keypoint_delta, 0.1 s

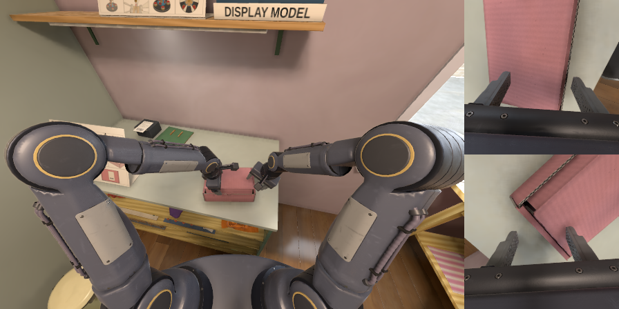R 109 601 403, -25 93 26, -80 -35 49, 70. L -55 579 389, 14 96 26, -2 26 -96, 90. Base. Head 0 46. Camera 698, 0 72 70, 100 0 0

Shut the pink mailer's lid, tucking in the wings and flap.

R500512501500499500500500500 L487478484502503523502485517 B500500500
